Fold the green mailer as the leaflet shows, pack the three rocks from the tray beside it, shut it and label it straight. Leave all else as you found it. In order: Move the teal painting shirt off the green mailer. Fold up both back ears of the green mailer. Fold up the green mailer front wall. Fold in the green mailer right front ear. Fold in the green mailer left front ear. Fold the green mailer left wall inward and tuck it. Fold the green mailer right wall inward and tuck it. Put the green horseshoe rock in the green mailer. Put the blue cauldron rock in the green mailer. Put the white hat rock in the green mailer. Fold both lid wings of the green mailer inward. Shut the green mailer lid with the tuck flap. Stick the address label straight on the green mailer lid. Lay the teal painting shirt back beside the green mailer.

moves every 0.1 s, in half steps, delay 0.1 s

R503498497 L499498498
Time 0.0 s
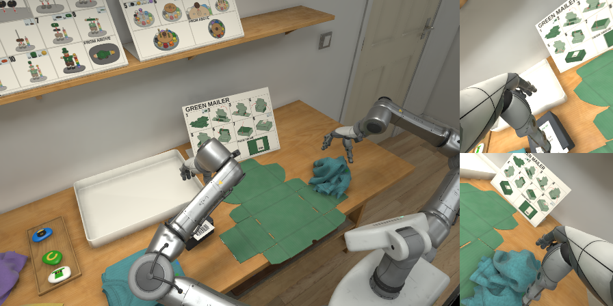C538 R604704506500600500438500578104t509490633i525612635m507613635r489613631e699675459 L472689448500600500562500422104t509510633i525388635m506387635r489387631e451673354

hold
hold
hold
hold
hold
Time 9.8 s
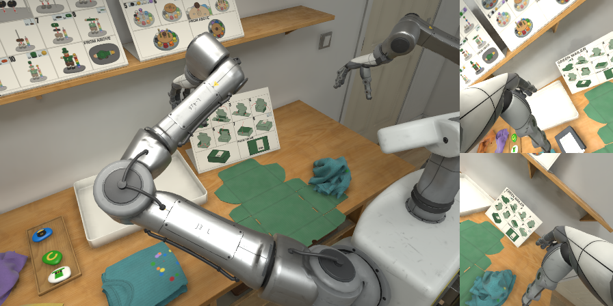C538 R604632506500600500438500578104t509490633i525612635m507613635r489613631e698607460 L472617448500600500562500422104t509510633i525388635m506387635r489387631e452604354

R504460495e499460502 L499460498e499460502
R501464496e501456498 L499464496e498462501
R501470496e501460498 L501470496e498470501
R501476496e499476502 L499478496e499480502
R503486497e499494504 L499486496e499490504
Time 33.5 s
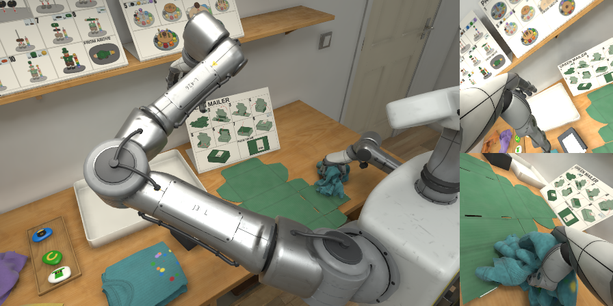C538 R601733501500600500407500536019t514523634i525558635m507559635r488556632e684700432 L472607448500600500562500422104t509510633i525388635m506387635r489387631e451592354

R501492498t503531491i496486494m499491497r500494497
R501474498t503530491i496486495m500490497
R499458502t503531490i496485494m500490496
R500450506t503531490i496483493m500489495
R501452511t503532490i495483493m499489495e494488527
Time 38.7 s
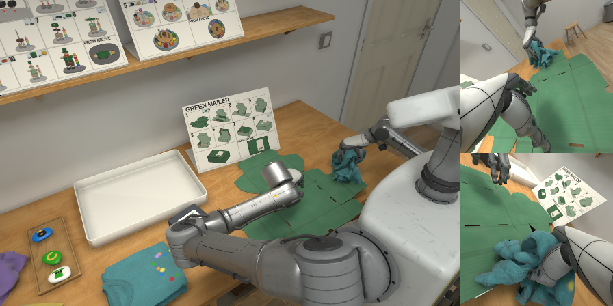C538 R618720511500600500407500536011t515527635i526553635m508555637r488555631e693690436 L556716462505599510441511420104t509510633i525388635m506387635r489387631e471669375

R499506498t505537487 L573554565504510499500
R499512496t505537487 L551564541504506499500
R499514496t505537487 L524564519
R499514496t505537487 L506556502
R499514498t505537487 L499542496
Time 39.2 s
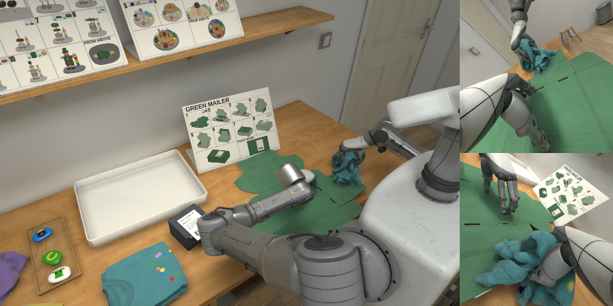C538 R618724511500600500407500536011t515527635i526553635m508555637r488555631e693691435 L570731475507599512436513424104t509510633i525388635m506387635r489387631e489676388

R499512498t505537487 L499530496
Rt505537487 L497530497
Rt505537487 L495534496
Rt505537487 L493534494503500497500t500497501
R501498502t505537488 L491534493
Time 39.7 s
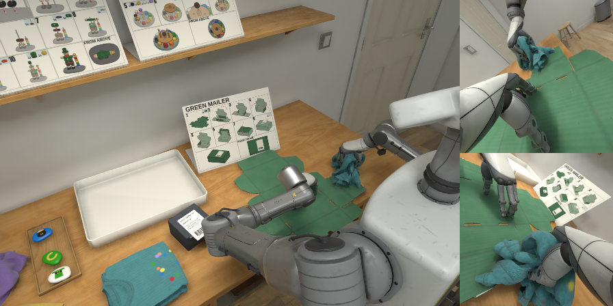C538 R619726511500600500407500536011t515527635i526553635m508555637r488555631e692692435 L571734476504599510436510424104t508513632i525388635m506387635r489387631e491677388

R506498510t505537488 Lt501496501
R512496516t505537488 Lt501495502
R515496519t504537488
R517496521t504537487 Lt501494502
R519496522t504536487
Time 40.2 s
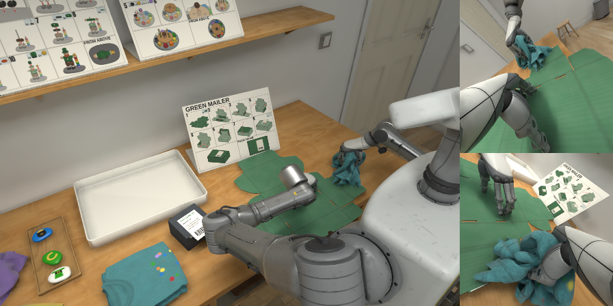C538 R621726514500600499407500536011t515528635i527555636m508556637r488555631e692691436 L571734475502600509435508424104t509512632i525388635m506387635r489387631e492676390

R519496522t504536487
R519496522t504536487
R521496523t504536487 Lt501494502
R522494525t504535487
R521494523t504535488
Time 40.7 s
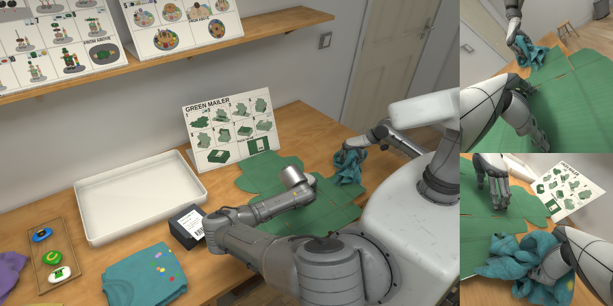C538 R624726518499600499407500536010t515530635i527557637m508556638r488555631e692689438 L571734475502600509435509424104t509511633i525388635m506387635r489387631e492676390

Rt504534488
R510496509t504534488
Rt504533488
R509494507t504533488
Rt504533488
Rt504533488
Rt504533488
R506494508t504533488 Lt501494502
R503492511t504533488
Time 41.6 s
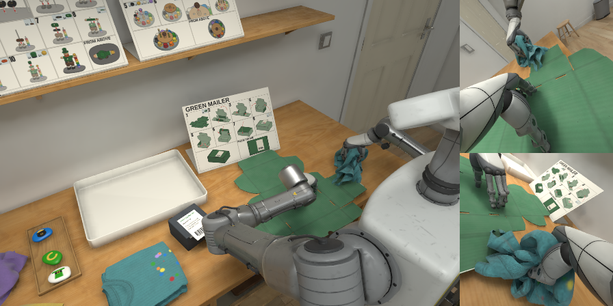C538 R625726520499600499407499537010t515531635i528558637m508556638r488555631e693688439 L571735475502600509435509424104t509511633i525388635m506387635r489387631e492676390

R501492513t504533488e490500512
R501492513t504533488
R498490514t504533488
R498490514t504533488 Lt501493501
R498490514t504533488
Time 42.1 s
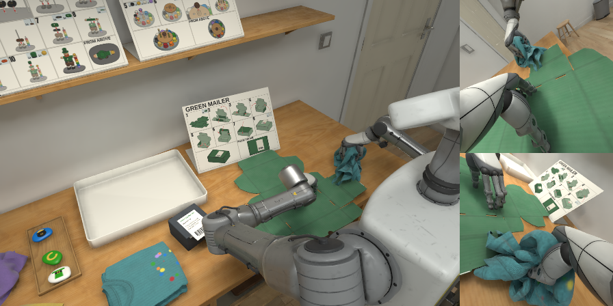C538 R624725522499600499407499537010t515531635i527558637m508556638r488555632e691689441 L571735475502600509435509424104t509511633i525388635m506387635r489387631e492676390

R498490514t504533488
R498490516t504533488 Lt501492502
R496490513t504533488
R496492513t504533488
R496492515t504533488
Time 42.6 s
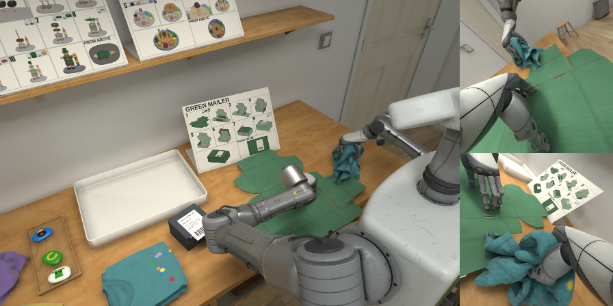C538 R621725523499600499407500537010t515531635i527557637m508556638r488555632e689688443 L571734475502600509435508424104t509511632i525388635m506387635r489387631e492676390

R496492515t504533488 Lt501493502
R496492513t504533488
R496492513t504533488
R496492515t504533488 Lt501494502
R496492515t504534488
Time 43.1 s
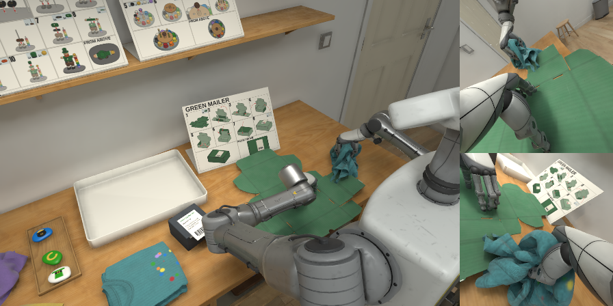C538 R619724526500600499407500536010t515531635i527557637m508556638r488555632e687688446 L571734475502600509435508425104t509509633i525388635m506387635r489387631e492676390

R496494515t504534488
R496494513t504534488 Lt501495501
R496492513t504534488
R494492515t504534488
R494492515t504534488
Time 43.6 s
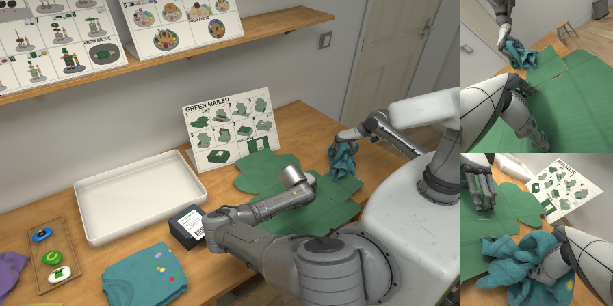C538 R617724528500600499407500536010t515530635i527557636m508556638r488555632e685688448 L571734475502600509435508425104t509509633i525388635m506387635r489387631e492676390

R494492515t504534488 Lt501496501
R496492513t504534488
R496492515t504534487
R494492515t504534487
R494492513t504534488
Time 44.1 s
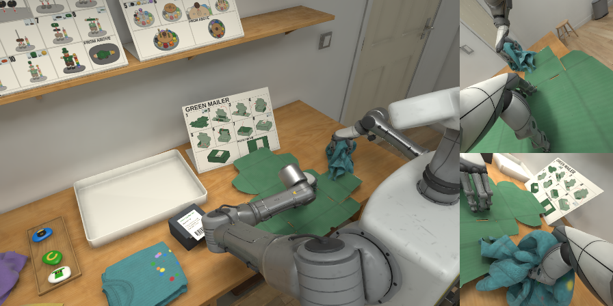C538 R615724530500600499407500536010t515530635i527556636m508556638r488555632e683688450 L570734476502600509435508425104t509508633i525388635m506387635r489387631e491676390

Rt504534488 Lt501496501
Rt504534488
Rt504534488
Rt504534487 Lt500497500
Rt504534487
Rt504534488 Lt500498500
Rt504534488
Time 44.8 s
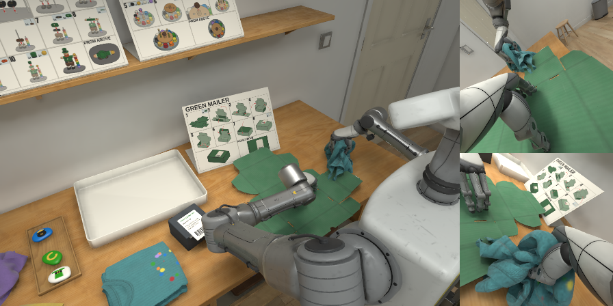C538 R614723531500600499407500536010t515530635i527556636m508556638r488555632e682688451 L570734476502600509434508425104t509508633i525388635m506387635r489387631e491675390

R493496502t504534488 L496536493505496491500
R479498494t504534487 L497534495497496495500
R465500490502504499500t504534487 L499534496494496500500
R459500490502508501500t504534487 L499530496494496500500
R454498493500510500500t504535487 L498526493496498501500
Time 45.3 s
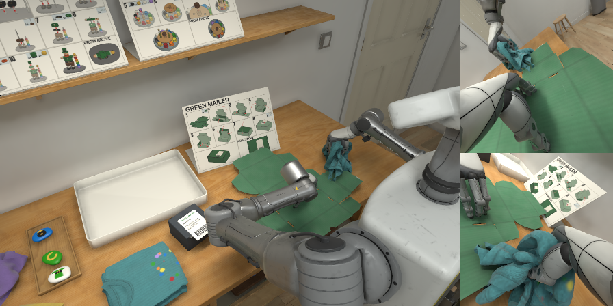C538 R611724529500600500407500537009t515530635i527555636m508556638r488555632e681689451 L571735476498600504435502424104t509508633i525388635m506387634r489387631e493673393

R453500497500514500500t504535487
R452500501500516500500t504536487 Lm500501502
R450502500500518500500t504536487 Lm500500502
R449500498501520502500t505537487 Lm501500503
R447502495501522502500t505538487
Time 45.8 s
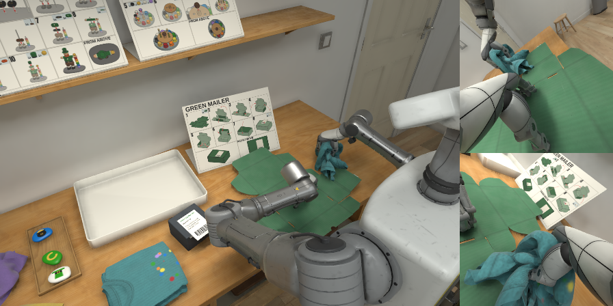C538 R599725529501600499413501550011t515527635i526553635m508555637r488555632e673693452 L571735476498600504435502424104t509509633i525387635m504388634r489387631e493673393

R457500496501516502500t505538487
Rt505539487 L498526493
R487502496t505539487 Lm504499502
Rt505539487 Lm505499502
Rt505539487
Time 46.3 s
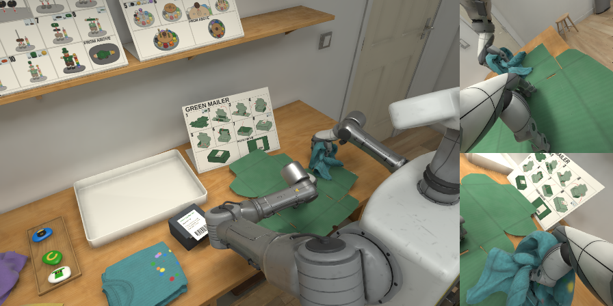C538 R593724529501600500418501557011t514525636i526552635m508554637r488555631e668696452 L570735476498600505436503423104t509510632i525387635m503388635r489387631e493674392

Rt505539487 Lm506499502
Rt505539487
Rt505539487 Lm507499502
Rt505539487
R492502498t505539487 Lm508498502
R496502505t505539487 L500528492
R501502513t505539487e489504501 L500532492m508498501
R495502517499504502500t505539487 L500534492
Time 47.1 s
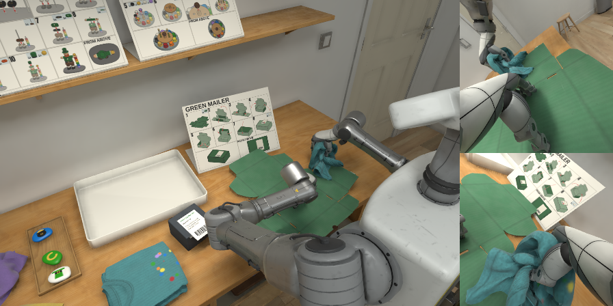C538 R594724529501600500417501556011t514525636i526552635m508554637r488555631e668696452 L570735476499600505437503422104t509509632i525387635m506387636r489387631e493675392

R486502519t505539487 L500536492
R480502519t505539487 Lm506500501
R483502522501502502500t505538487
R485500523t505539487 Lm505501501
R485500523t505539487
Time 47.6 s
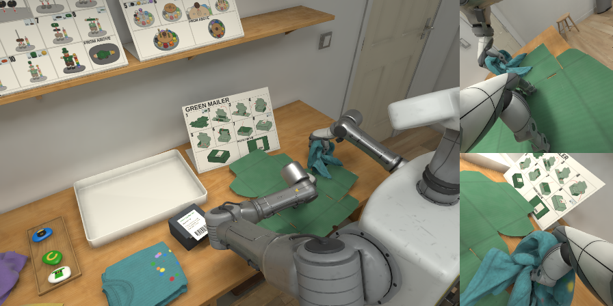C538 R592725534501600499418501557010t514526635i526551635m508554637r488555631e664695454 L570735476498600505437503422104t509510632i525387635m507386635r489387631e494675392

R483500524t505539487
R483498522t505539487
R487498515t505539487 Lm504503502
R491496508t505539487 Lm504504502
Rt505539487 Lm504505502
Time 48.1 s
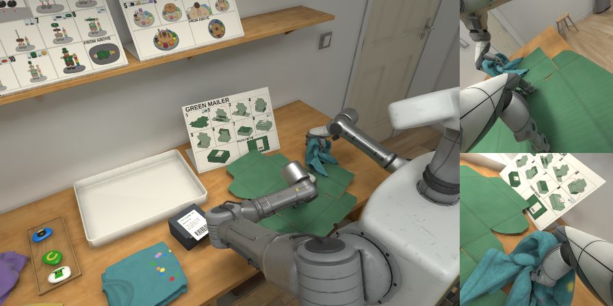C538 R589726538501600499418501558010t514526636i525551635m508554637r488555631e661694457 L570735476498600505437502423104t509510632i525387635m507384635r489387631e494674393

Rt505539487
Rt505539487 L498536491494502500500m504506502
Rt505539487
Rt505539487 L497534489m503507502
R500494500t505539487 Lm503507503
R512490489502494501500t505539487 Lm503508503
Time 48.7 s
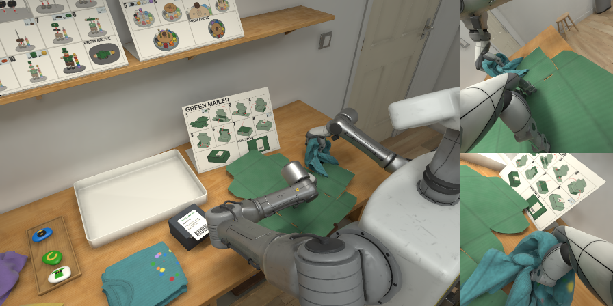C538 R589726538501600499418501558010t514526636i525551635m508554637r488555631e660694458 L570735476498600505437502423104t509510632i525387635m507384634r489387631e494674393

R523486477502490501500t505539487
R536488477499488502500t505538487 Lm503509503
R543492481499486502500t505538487
R547498488500486500500t505538487 Lm503510503
R548500491500486500500t505538487
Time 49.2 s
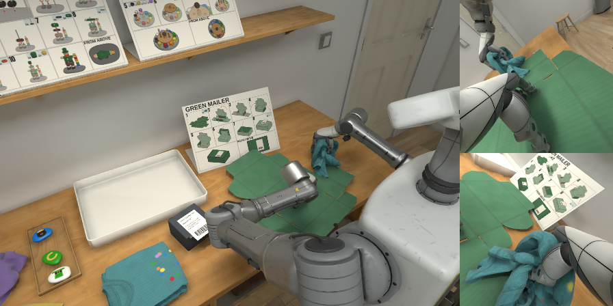C538 R597724534500600501413500549009t515527635i526552635m508554637r488554631e669693455 L571735476498600505437503423104t509510632i525387635m507385635r489387631e494674393

R547504488498486499500t505537487 Lm503511503
R546506484498486499500t505537487
R545504482498486499500t505537487 Lm502512503
R541504480498488499500t505537487
R524502488t504537487 Lm502513503
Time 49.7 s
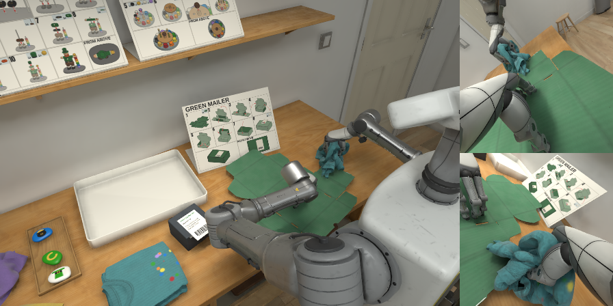C538 R609725530500600500408500538009t515528635i526554636m508554637r488554631e679690451 L571735476499600505436503423104t509510632i525387635m507385635r489387631e494674393

R511500497t504536487
Rt504536487 Lm500514503
Rt504536487
R504498499501498498500t504536487 Lm500515503
Rt504536487 Lm499515503
Rt504536487 Lm499516503
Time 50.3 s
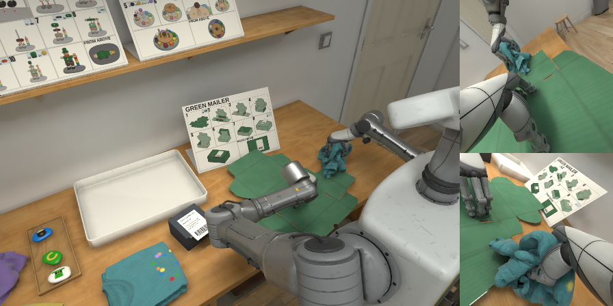C538 R610726529499600500407499537009t515529635i526555636m508554637r488554631e681689450 L571735476499600505436503423104t509511632i525388635m508385635r489387631e494674393

Rt504536487 L495524490
Rt504536487 L496494491m499516503e493482509
Rt504536487 L509470492495496503500m499517503
Rt504536487 L536460498497490503500t500500501m498512502
Rt504536487 L563466499499484504500t500503500m499496499
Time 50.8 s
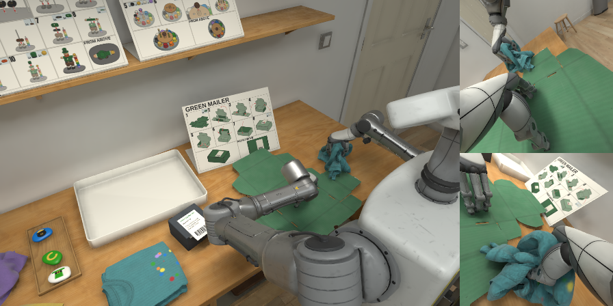C538 R611726529500600500407500537009t515529635i526553636m508554637r488554631e682689450 L571733475498600503436501423097t509507633i525387635m507399637r489387631e493672394

Rt504536487 L577482499499482504500m500488498
Rt504536487 L579492500501480504500m500488498
Rt504536487 L579498502501480502500t500501500m500492499e573504529
Rt504536487 L568506501501484502500m500497499e559484533
Rt504536487 L544522500501490502500e538478527
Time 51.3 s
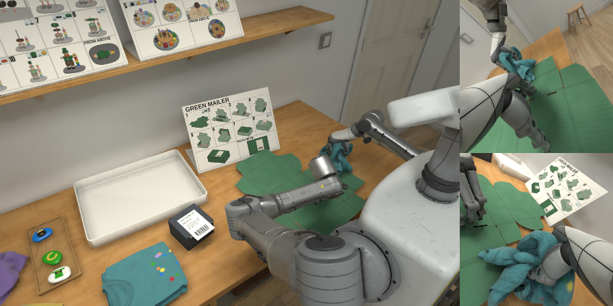C538 R611726529500600500407500536009t515529635i526553635m508554637r488554631e682689450 L590729476495600502450499414104t509510633i525387635m506389636r489387631e509675400

Rt504536487 L520534497e521488514
Rt504536487 L505532497e509492507
Rt504536487 L499526498e505494505
Rt504536487 L499524496e505494505
R503498497t504536487 L499528498e507496504
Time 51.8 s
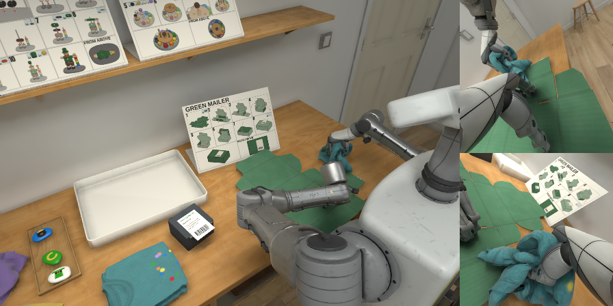C538 R611726529500600500407500536009t515529635i526553635m508554637r488554631e682689450 L596734477494600503454500411104t509510633i525388635m506388634r489387631e514671404

R512492495t504536487 Lm501499502e507496504
R515480492t504536487
R508462488t504536487
R495450482t504536487 Lm502498503
R483448479t504536487e500492508 Lm502497503
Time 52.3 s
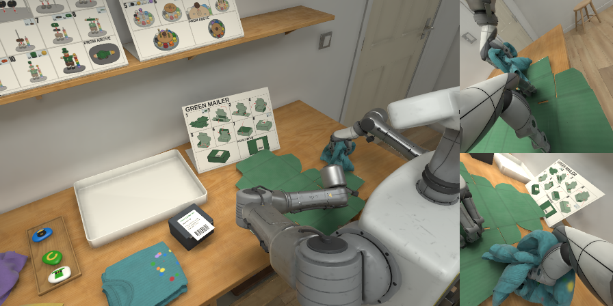C538 R613722527500600500407500536009t515529635i526554636m508554637r488554631e684688449 L597735477495600506454503411104t509511633i524388635m506389634r489387631e513671404

R476446476t504536487e495496511 Lt500498501
R470448473t504536487
R474458476t504536487 Lm501496502
R485474487t504536487
R495486496t504536487 Lm502495502
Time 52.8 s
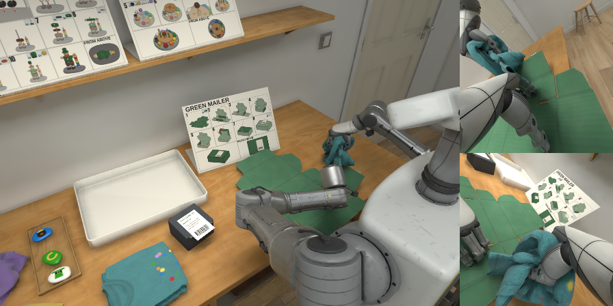C538 R608711521500600500407500536009t515529635i526554636m508554637r488554631e684687450 L597735477496600507454504412104t509511633i525388635m506389635r489387631e513671404

Rt504536487
R500492500498500499500t504536487
Rt504536487 Lt500498501m502494502
Rt504536487
Rt504536487 Lm502493502
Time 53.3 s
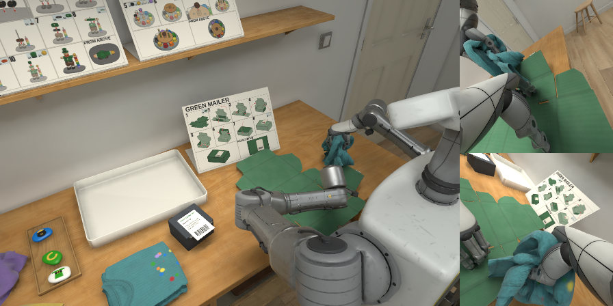C538 R606710520500600500407500537009t515529635i526553636m508554637r488554631e684686451 L597735477496600507454505411104t509511633i525388635m506389635r489387631e513671404

Rt504536487 Lm502493501
R499494502t504536487 L497526497
Rt504536487
Rt504536487 Lm501494501
Rt504536487
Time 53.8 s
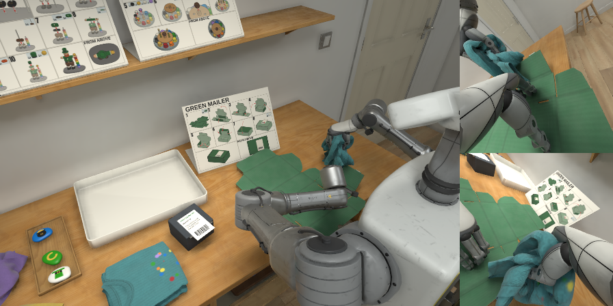C538 R606709521500600500407500536009t515529635i526553636m508554637r488554631e684686451 L597735477496600507454505411104t509509633i525388635m507387636r489387631e513671404

Rt504536487
Rt504536487
R487488488t504536487 Lt500501500
R470482475t504536487
R458482465t504536487
R456486465t504536487 Lm501494500
R457492469t504536487
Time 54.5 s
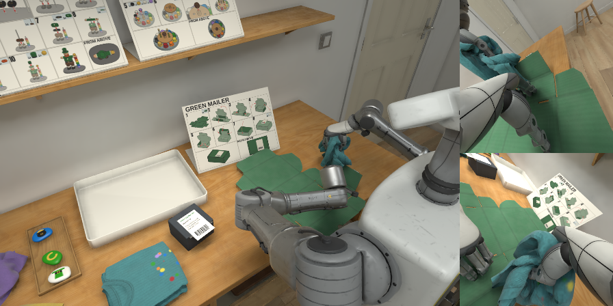C538 R600708515500600500407500536009t515528635i526553635m508554637r488554631e683687451 L597735477496600507454505411104t509509633i525388635m506387636r489387631e513671404

R457498469t504536487
R455506468t504536487
R457512469t504536487e471524494
R469510479t504537487e477520493
R484500489t505537487
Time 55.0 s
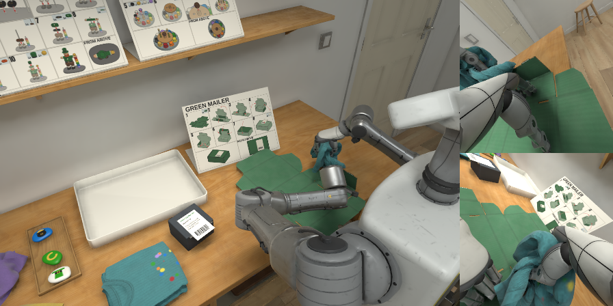C538 R590710508501600500407500536009t515528635i526553635m508554637r488554631e677692451 L597735477496600507454505411104t509510633i525388635m506387635r489387631e513671404

Rt505537487 Lm502494502
Rt505537487 Lt500501499
Rt505537487
R495496496t505537487
Rt505537487
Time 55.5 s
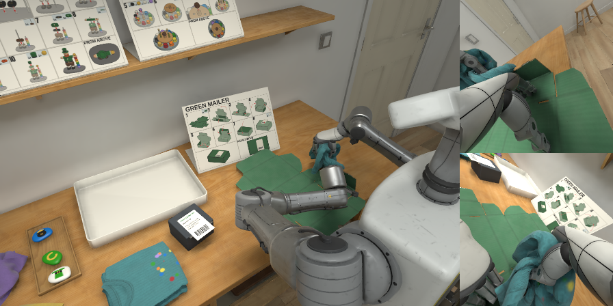C538 R589710508501600500407501536009t515528635i526553635m508554637r488554631e676692450 L597735477496600507454505411104t509510632i525388635m506387635r489387631e513671404

Rt505537487 Lt500499500
R494496500t505537487
R491498504t505537487 Lt500497501m502493501
R490498507t505537487 Lt501496501
R490498507t505537487 Lt501495501
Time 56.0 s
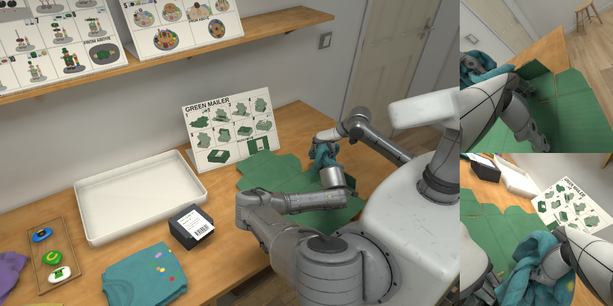C538 R588711508501600500407501536009t515528635i526553635m508554637r488554631e675693451 L597735477496600507454505411104t509510632i525387635m506387635r489387631e513671404

R490500507t505537487 Lt501496501
R488500507t505537487
R488500507t505537487 Lm503494501
R490500507t505537487
R490500507t505537487 Lm503495501
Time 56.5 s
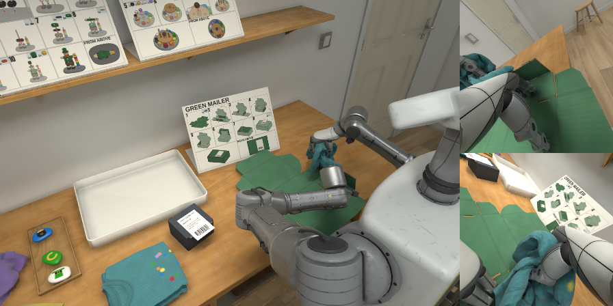C538 R587712511501600500407501536009t515527635i526552635m508554637r488554631e673693452 L597735477496600507454504411104t509509633i525387635m506386635r489387631e513671404

R488500507t505537487
R490498507t505538487 Lm504495502
R491498510t505538487
R491500510t505538487
R489500509t505538487 Lm505496501
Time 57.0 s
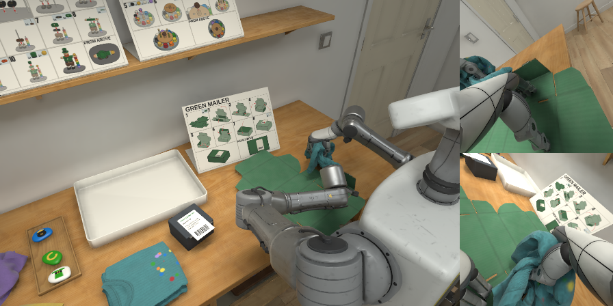C538 R585713513501600500407501536010t515527636i526552635m508554637r488554631e671692454 L596735477495600507455504411104t509508633i525387635m505386636r489387631e513671404

R489498509t505538487
R489498509t505538487
R489500509t505538487
R491500510t505538487 Lm505497500
R491498510t505538487
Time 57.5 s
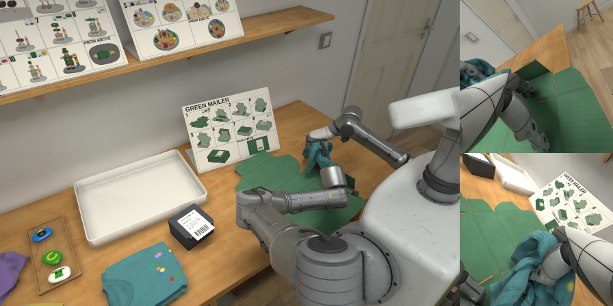C538 R584714515501600500407501536010t514526636i526552635m508553637r488554631e670692455 L596735477495600506455503411104t509508633i525387635m505386636r489387631e513671404

R491498510t505538487 Lm506498500
R488500511t505539487 Lm506498501
R488498511t505539487
R488496511t505539487 Lm506499501
R490498512t505539486
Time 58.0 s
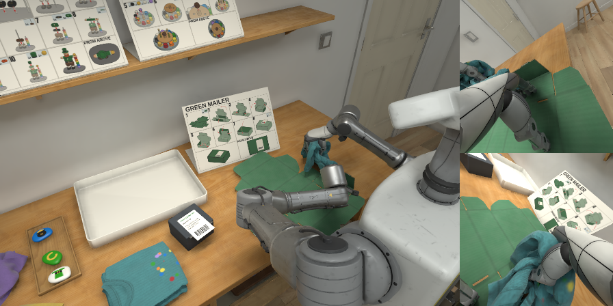C538 R582715518501600500407501536010t514526636i525551635m508553636r488554631e668692456 L596735477495600506455503411104t509508633i525387635m506384635r489387631e513671404

R490498512t505539486 Lm507501502
R488496511t505539486
R488496511t505540486 Lm507502502
R490496512t505539486 Lm506504502
R491496510t505539486 Lm506506502
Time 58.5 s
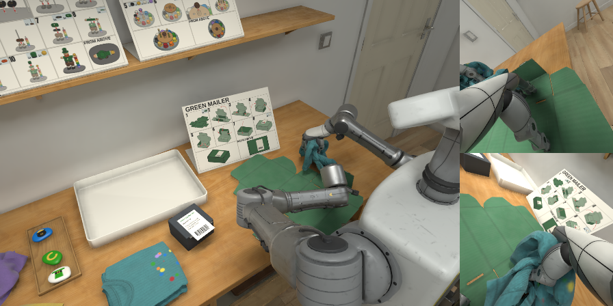C538 R581715521501600499407501536010t514526636i525551635m508553636r488554631e666691458 L596735477495600505455502410104t509508633i525387635m507383635r489387631e514670405

R490496512t505539486
R490498512t505540486 Lm506507502
R491496510t505540486 Lm505508502
R490494505t505540486 Li501501500m505509502
Rt505540486 Lm505510503
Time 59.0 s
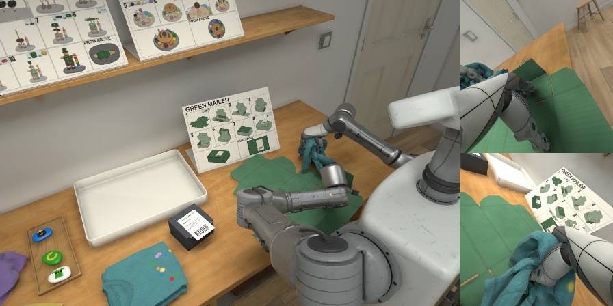C538 R580716523501600499407501536010t514525636i525550634m508553636r488554631e664691459 L596735477495600505456502410104t509509633i525387635m506383635r489387631e514671405

R496496501t505539487 Lm505510503
Rt505539487 Lm505511503
Rt505539487 Lm505512503
Rt505539486 Lm505513503
Rt505539486
R505492495t505539487 Lm505514503
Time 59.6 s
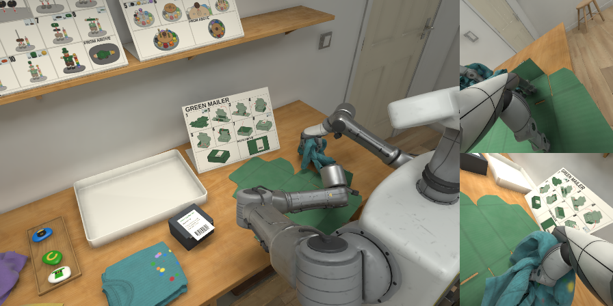C538 R580716523501600500407501536010t514526636i525550635m508553636r488554631e664691460 L596735478495600506456503410104t509509633i525388635m506383635r489387631e514671404

R529484485t505539487 Li499501500m505515503
R551480475t505539487
R560480471t505539487 Li499502501m505516503
R562480472t505538487 L499516489m505517503
R564486473t505538487e548496470 L498504491i500504501e501482511
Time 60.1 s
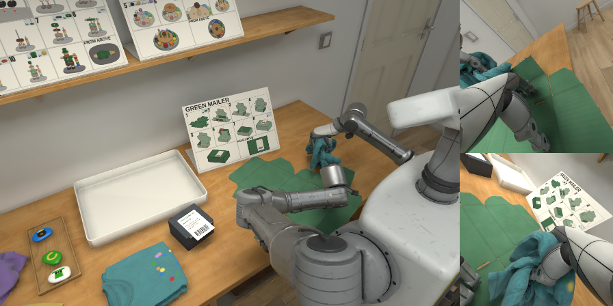C538 R590712519500600500407500536009t515527636i525551635m508553636r488554631e673690456 L596735478495600506455503411104t509509633i525389635m506384635r489387631e514671404

R552490477t505538487e539496474 L501488496m504518503e501454525
R529492487t505538487 L504470507t500502500i500501500e505440533
Rt505538487 L506464514t499503500i500496499m501507501e513450529
Rt505538487 L504476509t499503500i500495499m500496500e510472515
R499498496t505538487 L500490500i500497500m498491499
